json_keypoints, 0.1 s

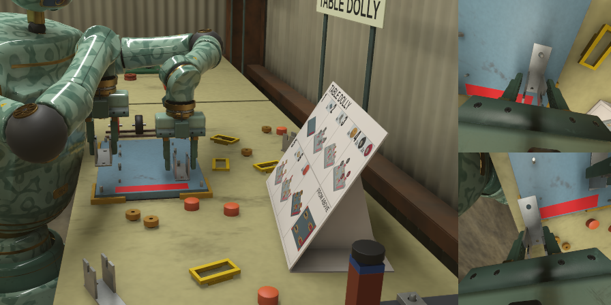R 353 -98 121, 0 0 -100, 87 49 0, 34. L 460 56 47, -1 0 -100, 87 50 0, 49. Base. Camera 954 -1043 495, -30 89 -33, 94 33 2
{"right": {"points": [353.2, -97.5, 240.6, 329.6, -111.1, 120.7, 376.2, -84.8, 120.5]}, "left": {"points": [461.0, 55.6, 167.1, 490.1, 72.8, 47.0, 430.6, 38.5, 47.3]}, "base": [0.0, 0.0, 0.000]}

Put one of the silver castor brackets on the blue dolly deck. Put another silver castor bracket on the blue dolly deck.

{"right": {"points": [349.5, -74.0, 233.9, 340.5, -79.4, 113.9, 357.9, -69.5, 113.9]}, "left": {"points": [461.5, 57.2, 195.4, 490.8, 74.2, 75.3, 431.4, 39.9, 75.5]}, "base": [0.1, 0.0, 0.000]}
